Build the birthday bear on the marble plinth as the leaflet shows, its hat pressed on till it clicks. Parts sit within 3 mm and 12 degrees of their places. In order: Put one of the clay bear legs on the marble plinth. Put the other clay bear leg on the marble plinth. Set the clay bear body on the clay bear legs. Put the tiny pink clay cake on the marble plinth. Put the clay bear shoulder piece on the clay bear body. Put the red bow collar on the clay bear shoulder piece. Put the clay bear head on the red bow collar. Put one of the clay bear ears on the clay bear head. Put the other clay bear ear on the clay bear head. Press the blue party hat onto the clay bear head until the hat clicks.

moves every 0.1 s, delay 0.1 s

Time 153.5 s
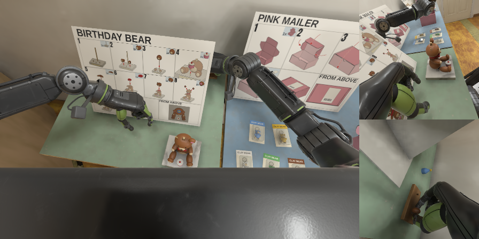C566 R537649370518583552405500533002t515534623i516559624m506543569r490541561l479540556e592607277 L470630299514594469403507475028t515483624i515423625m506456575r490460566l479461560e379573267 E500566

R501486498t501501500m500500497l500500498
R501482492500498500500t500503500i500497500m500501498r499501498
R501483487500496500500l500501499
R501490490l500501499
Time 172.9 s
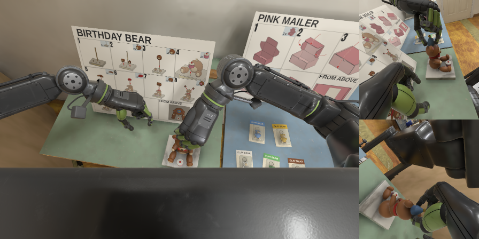C566 R506619286452587508479498402012t515529624i515567625m507544565r490542557l478541552e598595286 L470630299514594469403507475028t515483624i515423625m506456575r490460566l479461560e379573267 E500566

Ri500504500m500500506r500499504l501498503
Ri500502500m500500506l501499505
R501498499m499500506
R504493498r500500502l500500503
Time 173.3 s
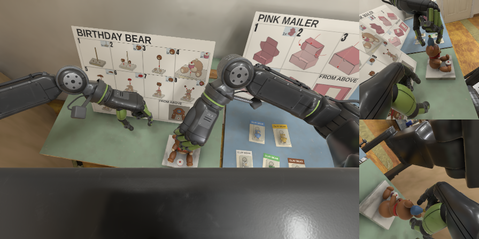C566 R506619286452587508479498402020t515522624i515572625m507543571r490541561l479539557e598595286 L470630299514594469403507475028t515483624i515423625m506456575r490460566l479461560e379573267 E500566

R509486498
R516478498500501500500m500500501r500500502l500500502
R523472498500503500500r500500502
R533472500500507500500
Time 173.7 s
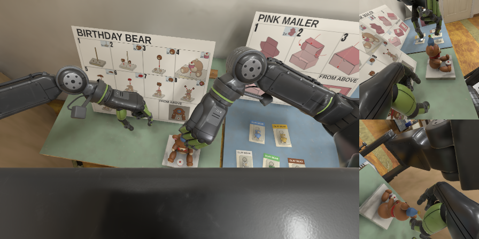C566 R511612285452587509478498402020t515522624i515572625m506543573r490541564l479539559e601592286 L470630299515594469403507475028t515483624i515423625m506456575r490460566l479461560e379573267 E500566

R540474502500511500500r500500502
R536479502500511500500
R527485502500508500500r500499501
R514492501
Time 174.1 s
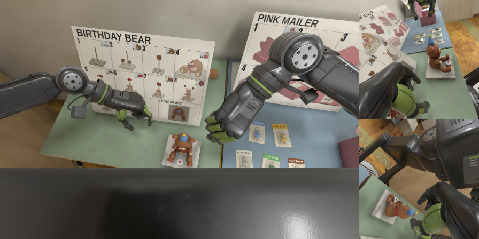C566 R526601287454587516463498407020t515522624i515572625m506543574r490541566l479539559e618581276 L469630299514594469403507475028t515483624i515423625m506456575r490460566l479461560e379573267 E500566

R504497500499501500500
hold
hold
hold
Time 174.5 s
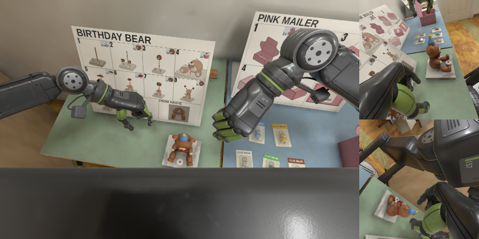C566 R528601287454588516462497407020t515522624i515572625m506543574r490540566l479539559e619580275 L470630299514594469403507475028t515483624i515423625m506456575r490460566l479461560e379573267 E500566

hold
hold
hold
hold
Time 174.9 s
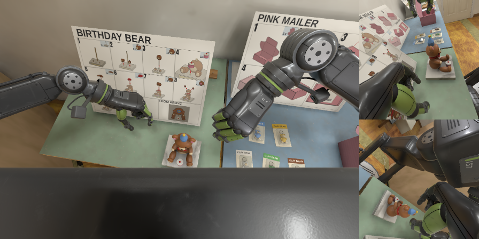C566 R528601287454588516463498407020t515522624i515572625m506543574r490540566l479539559e619581275 L469630299514594469403507475028t515483624i515423625m506456575r490460566l479461560e379573267 E500566

hold
hold
hold
hold
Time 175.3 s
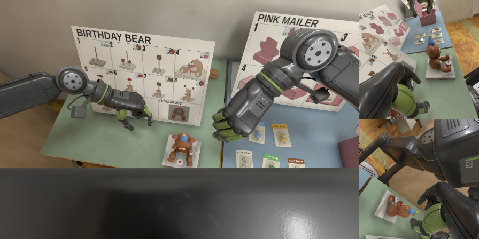C566 R528601287454588516463498407020t515522624i515572625m506543574r490540566l479539559e619581275 L469630299514594469403507475028t515483624i515423625m506456575r490460566l479461560e379573267 E500566

done
